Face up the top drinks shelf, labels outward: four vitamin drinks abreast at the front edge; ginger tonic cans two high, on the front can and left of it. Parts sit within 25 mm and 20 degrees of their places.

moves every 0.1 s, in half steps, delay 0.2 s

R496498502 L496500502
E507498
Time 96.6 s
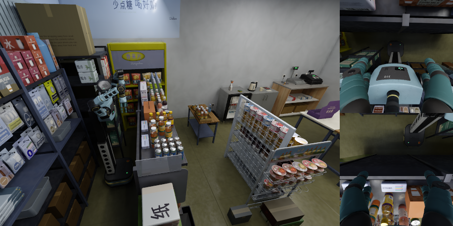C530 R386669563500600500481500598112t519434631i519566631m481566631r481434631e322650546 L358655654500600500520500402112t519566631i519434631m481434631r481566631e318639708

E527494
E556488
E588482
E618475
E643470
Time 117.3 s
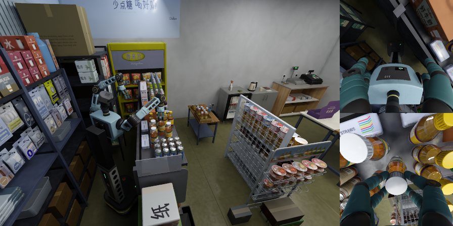C530 R480681539500600499506501600028t518479631i519522631m481523631r481477631e426659494 L371655608500600500587500450112t519566631i519434631m481434631r481566631e304639613

Rt500505498i500493498m500493498r500507498
Rt500515494i500479491m500478491r500522491
Rt500520492i500473487m500471487r500529487
Ri500474488m500473488
Ri500474488m500473488
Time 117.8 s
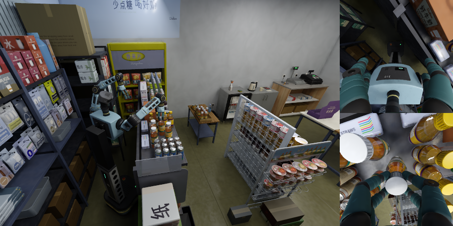C530 R480681539500600499506501600021t519481630i519519630m481520630r481480630e427659495 L371655608500600500587500450112t519566631i519434631m481434631r481566631e304639613

R494492499i500473487m500473487r500528487
R494486499t499518493m500472487
R494478499t499519492i500472486m500471486r500529486
R494474499t499521490i500468483m500468483r500532483
Rt499523489i500465480m500465480r500535480
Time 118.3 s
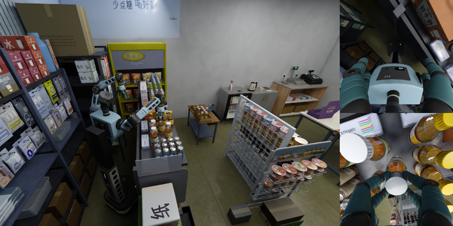C530 R480681539500600499506501600020t519482630i519519630m481519630r481481630e426658495 L371655608500600500587500450112t519566631i519434631m481434631r481566631e304639613

R494484499m500464480r500536480
hold
hold
hold
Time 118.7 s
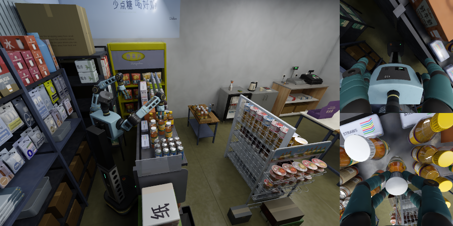C530 R480678539500600499506501600020t519483630i519518630m481519630r481481630e426657496 L371655608500600500587500450112t519566631i519434631m481434631r481566631e304638613

hold
R494494499
hold
R490492497
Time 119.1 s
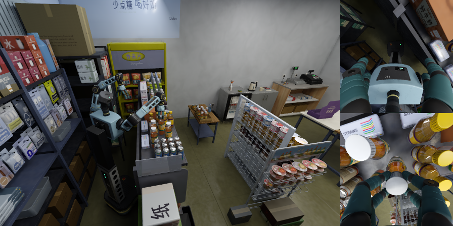C530 R480678539500600499506501600020t519483630i519518630m481519630r481481630e426657496 L371655608500600500587500450112t519566631i519434631m481434631r481566631e304639613

hold
hold
hold
hold
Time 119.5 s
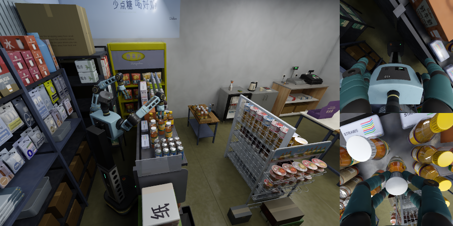C530 R479678539500600499506501600020t519483630i519518630m481519630r481481630e426657496 L371655608500600500587500450112t519566631i519434631m481434631r481566631e304638613

R504496503500484500500
R513496508500466500500
R532496517500436500500
R549498525500412500500e543506541
R564498533500394500500e542494559
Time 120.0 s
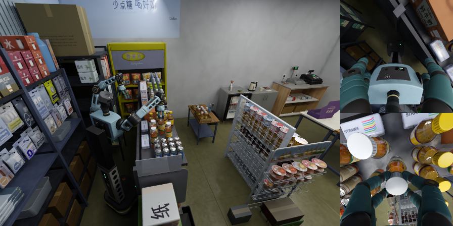C530 R480678539500600499499501600020t519483630i519518630m481519630r481481630e427657497 L371655608500600500587500450112t519566631i519434631m481434631r481566631e304639613

R577500541502386498500e546492575 L496500499
R586498551502384498500
R589500557502390498500
R573504551503412496500
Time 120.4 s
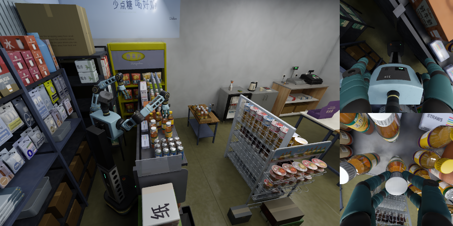C530 R490678544499600499449500586020t519483630i519518630m481519630r481481630e434657505 L371655608500600500587500450112t519566631i519434631m481434631r481566631e304638613

R551512538505436497500
R523512522505464497500
R505510507
R496504499i501465479m501464479r501535479
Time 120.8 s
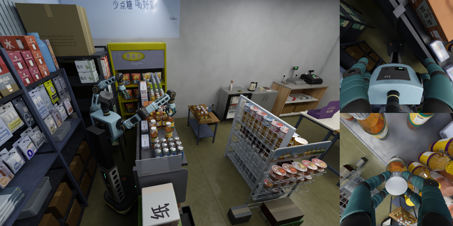C530 R504679552499600501413499549020t519483630i519518630m481519630r481481630e442658521 L371655609500600500587500450112t519566631i519434631m481434631r481566631e304638613

R492500497
hold
hold
hold
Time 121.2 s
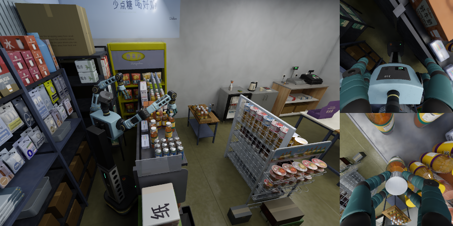C530 R505681553500600502409499542020t519483630i519518630m481519630r481481630e443659521 L371655608500600500587500450112t519566631i519434631m481434631r481566631e304638613

hold
hold
R494500497t499517493i501472486m501472486r501528486
Rt500506498i500490497m500490497r500510497
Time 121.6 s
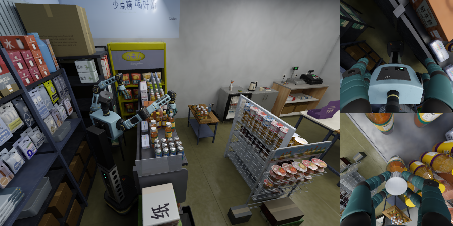C530 R505681554500600502409499542019t519483630i519518630m481519630r481481630e443659521 L371655609500600500587500451112t519566631i519434631m481434631r481566631e304638613

Rt500499500i500501500m500501500r500499500
Rt500497500i500503500m500503500r500497500
Rt500495500i500504500m500504500r500495500
R496500497t500485500i500514500m500514500r500486500
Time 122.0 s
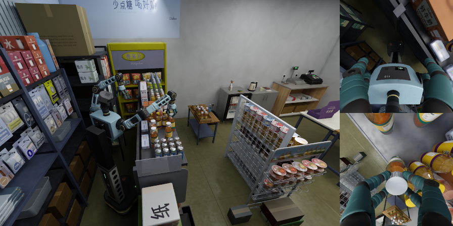C530 R505681553500600502409499542022t519481630i519520631m481521631r481480631e443659521 L371655608500600500587500450112t519566631i519434631m481434631r481566631e304638613

Rt499485501i500515500m500515500r500485500
Rt499491501i500510500m500511500r500491500
Ri500503500m500503500r500497500
hold
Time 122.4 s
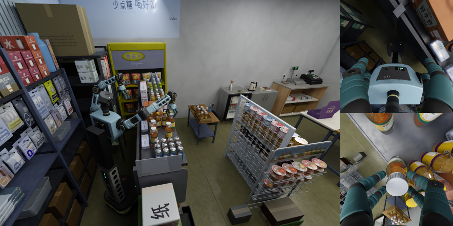C530 R505681553500600502409499542046t519468631i519531631m481532631r481469631e443659521 L371655608500600500587500450112t519566631i519434631m481434631r481566631e304638613

hold
Rm500499500
hold
hold
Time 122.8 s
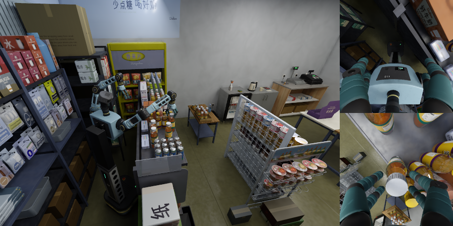C530 R505681553500600502409499542052t518466631i519534631m481535631r481466631e443659521 L371655608500600500587500450112t519566631i519434631m481434631r481566631e304638613

hold
R494496497
R494490499
R494474499500500498500
R492456501
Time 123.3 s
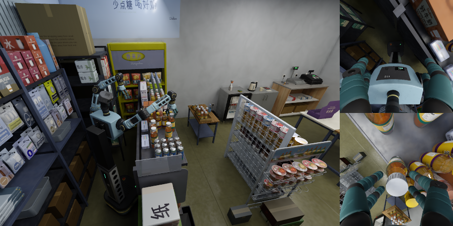C530 R505681553500600502409499542052t518466631i519534631m481535631r481466631e443659521 L371655608500600500587500450112t519566631i519434631m481434631r481566631e304638613

R475438504501500496500
R452430511501502496500e467460519
R416446520498504498500e447454478
R385466526498506500500e435456444
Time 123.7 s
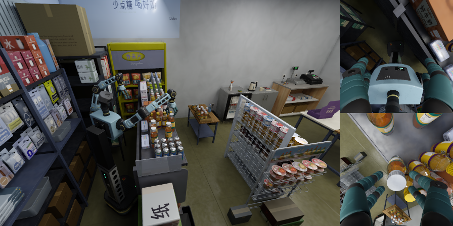C530 R504676553501600502409500542052t518466631i519534631m481535631r481466631e442657524 L371655608500600500587500450112t519566631i519434631m481434631r481566631e304638613

R360490530498506502500
R350502533500508502500
R349510535499508504500e456498429
R355512536499510506500e468504445
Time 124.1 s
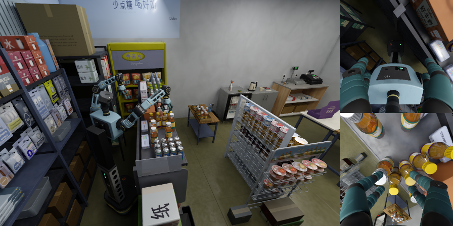C530 R487669558502600501411502545052t518466631i519534631m481535631r481466631e430649514 L370655608500600500587500450112t519566631i519434631m481434631r481566631e304638613

R380510531499510506500e485510462
R408506523499510506500e496510475
R443502514e504510486
R469500506e507508493
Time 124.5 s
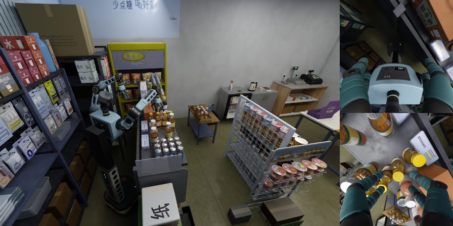C530 R467671563501600500413501549052t518466631i519534631m481535631r481466631e426649508 L371655608500600500587500450112t519566631i519434631m481434631r481566631e304638613

hold
hold
hold
hold
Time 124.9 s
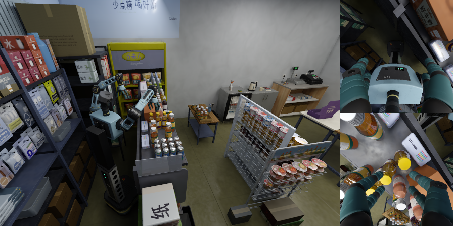C530 R461671565500600500414500552052t518466631i519534631m481535631r481466631e426650506 L371655608500600500587500450112t519566631i519434631m481434631r481566631e304638613

hold
hold
R498500500
hold
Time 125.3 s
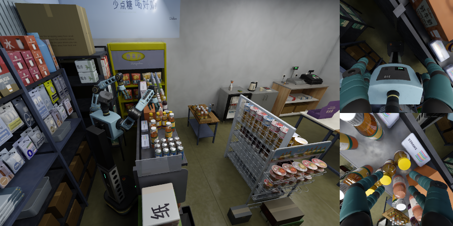C530 R460671565499600500414499552052t518466631i519534631m481535631r481466631e426650506 L371655608500600500587500450112t519566631i519434631m481434631r481566631e304638613

hold
hold
hold
hold
B497498500
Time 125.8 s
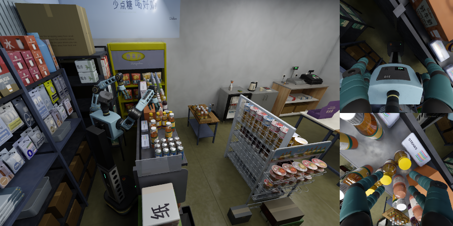C530 R461671565499600500414499552052t518466631i519534631m481535631r481466631e426651506 L371655608500600500587500450112t519566631i519434631m481434631r481566631e304638613

B490491500
B478482500
B467472500
B458465500
B454460500
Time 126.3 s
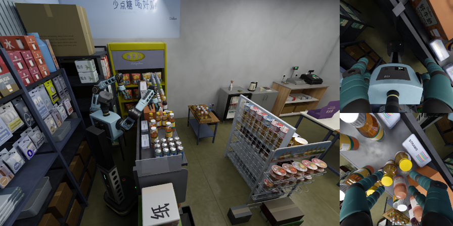C530 R461671563499600499414500551052t518466631i519534631m481535631r481466631e427651500 L371656606500600499587499451112t519566631i519434631m481434631r481566631e305638608

B452459500
B454461500
B459466500
B468473500
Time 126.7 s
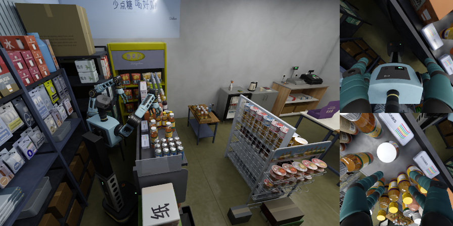C530 R466671535499600501414499552052t518466631i519534631m481535631r481466631e432651477 L376655578500600500587500450112t519566631i519434631m481434631r481566631e309638585

B479482500
B490492500
hold
hold
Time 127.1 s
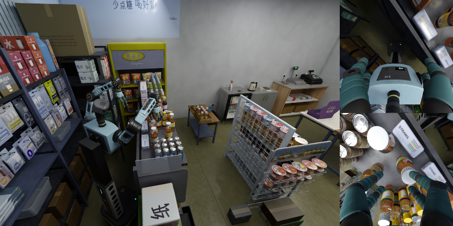C530 R469671517499600500414499552052t518466631i519534631m481535631r481466631e435650460 L379655561500600500587500451112t519566631i519434631m481434631r481566631e312638568

hold
hold
hold
hold
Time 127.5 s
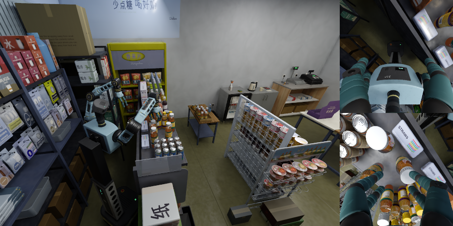C530 R469671519499600500414500551052t518466631i519534631m481535631r481466631e435650459 L379655563500600500587500451112t519566631i519434631m481434631r481566631e312638567

hold
hold
hold
hold
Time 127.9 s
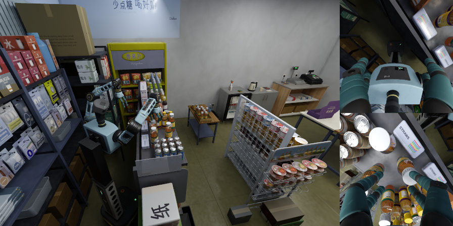C530 R470671517499600500414499552052t518466631i519534631m481535631r481466631e435651459 L380655560500600500587500450112t519566631i519434631m481434631r481566631e313638566

hold
hold
R481500503500498498500
R465500515498496498500
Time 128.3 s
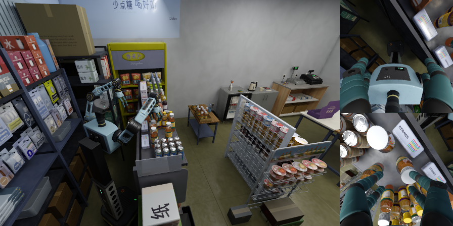C530 R469671519499600500414499551052t518466631i519534631m481535631r481466631e435651459 L379655562500600500587500451112t519566631i519434631m481434631r481566631e313638566

R452500525497496495500
R449500529497496495500e495492507
R462500523e501498504
hold
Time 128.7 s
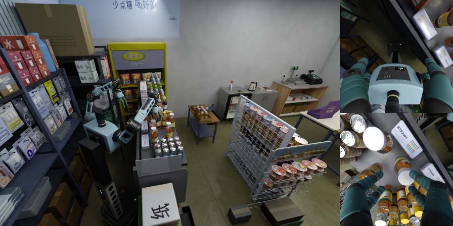C530 R466672520500600499414500550052t518466631i519534631m481535631r481466631e434650459 L380655561500600500587500450112t519566631i519434631m481434631r481566631e313638566

hold
hold
hold
hold
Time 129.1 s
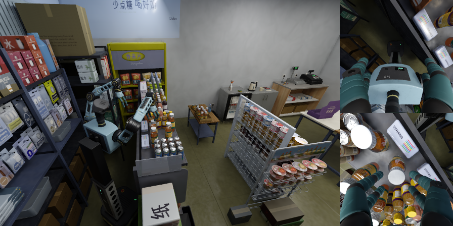C530 R462672523502600498413502549052t518466631i519534631m481535631r481466631e434649460 L379655562500600500587500451112t519566631i519434631m481434631r481566631e313638566

R493508503498498500500t500505500i500495500m500495500r500505500
R493520505498498502500
R495538505497498506500t500505500i500495500m500495500r500505500
R497548504497500508500t500505500i500495500m500495500r500505500
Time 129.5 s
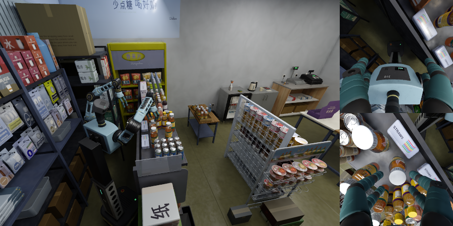C530 R462673523502600498413502549048t518468631i519532631m481533631r481468631e434649460 L379655561500600500587500450112t519566631i519434631m481434631r481566631e313638566

R500542500t500505500i500495500m500495500r500505500
R498530498497500504500t500505500i500495500m500495500r500505500
Rt500505500i500495500m500495500r500505500
Rt500505500i500495500m500495500r500505500
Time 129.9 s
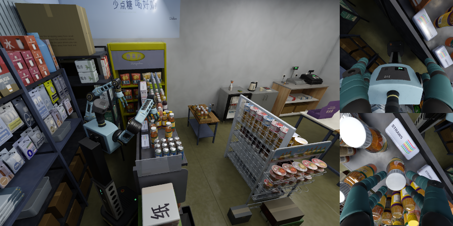C530 R462679524498600496413500549037t518474631i519527631m481528631r481473631e436651459 L379655562500600500587500450112t519566631i519434631m481434631r481566631e313638566

Rt500505500i500499500m500495500r500504500
Rt500501500i500501500m500495500r500504500
Rm500501500r500505500
Rt500506498i500493498m500493498r500506498
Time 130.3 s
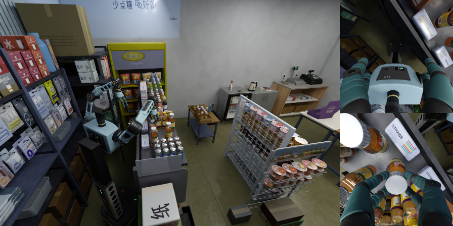C530 R462681523498600496413500549028t518478632i519523631m481523631r481478631e436651459 L379655561500600500587500450112t519566631i519434631m481434631r481566631e313638566

R496500499t500516494i500478492m500478491r500519492
Rt500521492i500471488m500470487r500526488
hold
Rr500525489
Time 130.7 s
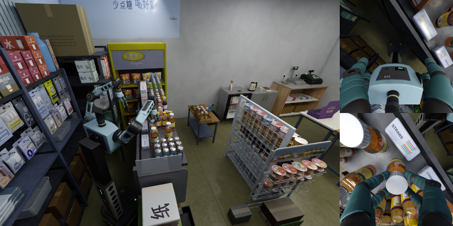C530 R462681523498600496413500549025t518481631i519521630m481521631r481481630e436651459 L379655561500600500587500450112t519566631i519434631m481434631r481566631e313638566

R496492499t500518492i500474488m500473487r500525488
R496486499t499519492i500473488m500472487r500526488
R496480499i500472487m500471486r500527487
R494476499t499521490i500469484m500468483r500530484
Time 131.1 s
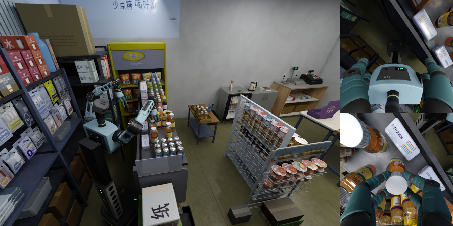C530 R462681524498600496413500549022t519482630i519520630m481519630r481482630e436651459 L379655562500600500587500450112t519566631i519434631m481434631r481566631e313638566

R494480499t499524488i500466481m500465480r500533481
R492482497i500465481m500464480
R494488497t499523489m500464479
hold
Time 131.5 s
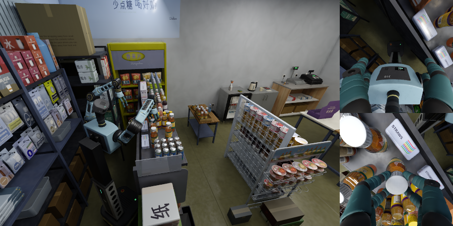C530 R462678524498600496413500549021t519483630i519520630m481519630r481483630e436651460 L379655562500600500587500450112t519566631i519434631m481434631r481566631e313638566

R496494499
hold
R498496500500492500500
R502494500502480502500
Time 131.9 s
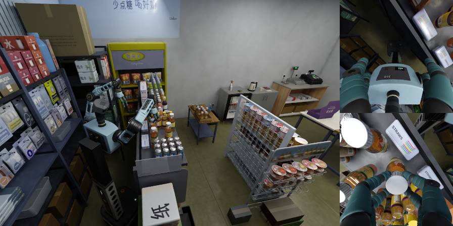C530 R462678524498600496413500549021t519483630i519520630m481519630r481483630e435650460 L380655561500600500587500450112t519566631i519434631m481434631r481566631e313638566

R508494503502456502500
R517494507504428503500
R523494507504406503500
R529494510504394503500
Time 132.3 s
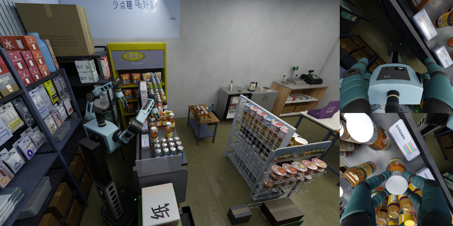C530 R463677524497600496407499536021t519483630i519520630m481519630r481483630e437651460 L379655561500600500587500450112t519566631i519434631m481434631r481566631e313638566

R531494511506388503500e528516518
R533494511506386501500e521510519
R533494511506384501500e511502520
R535494511504384499500e515502522
